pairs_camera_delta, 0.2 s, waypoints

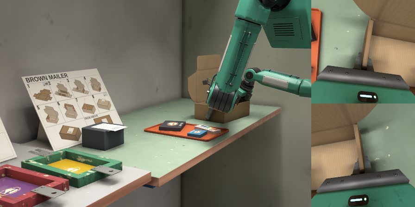R 417 25 2121, -35 82 45, 64 -14 75, 8. L 258 62 1938, -34 83 44, 65 -13 75, 9. Base. Camera 418, 0 -99 -17

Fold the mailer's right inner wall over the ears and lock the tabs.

R: position x=+0 y=+20 z=+4 rotation rx=+1.4 ry=-0.1 rz=+0.5 grip=+1 | L: position x=-3 y=+11 z=-1 rotation rx=+1.3 ry=+0.0 rz=+1.9 grip=-2 | base forward=+0 left=+0 turn_left=+0.0
